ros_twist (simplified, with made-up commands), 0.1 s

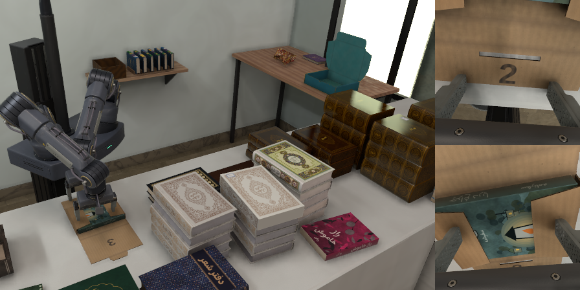R 463 -346 799, -28 20 -94, -58 -82 0, 110. L 326 -262 776, -18 10 -98, -50 -87 0, 95. Base. Camera 1304 -1157 1717, -37 79 -49, 89 45 5

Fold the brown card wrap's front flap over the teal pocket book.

right_twist: {linear: {x: 0.000, y: 0.000, z: -0.004}, angular: {x: 0.00, y: 0.00, z: 0.00}}
right_gripper: {position: 0.110}
left_twist: {linear: {x: -0.001, y: 0.002, z: 0.011}, angular: {x: 0.00, y: 0.00, z: 0.00}}
left_gripper: {position: 0.095}
cmd_vel: {linear: {x: 0.000, y: 0.000}, angular: {z: 0.00}}
